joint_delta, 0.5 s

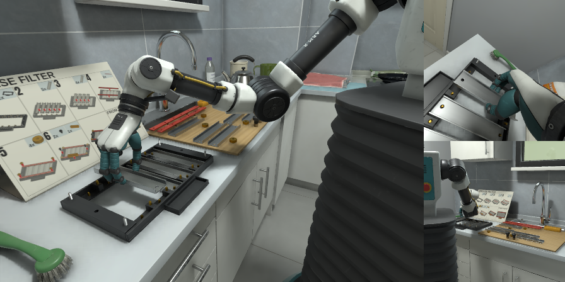R joints 33 18 80 40 -83 -38, 580 -289 62, 0 0 -100, 78 62 0, 33, tips 15 23 124, 24 70 125, 6 70 125, -10 43 56, -22 41 51. Torso joints 356. Base. Camera 581 218 359, -35 -83 -43, -92 40 -2

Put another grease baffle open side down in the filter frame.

R482489456489556468485t501517496i499493498m500492497r500500500l500500500 B500500500
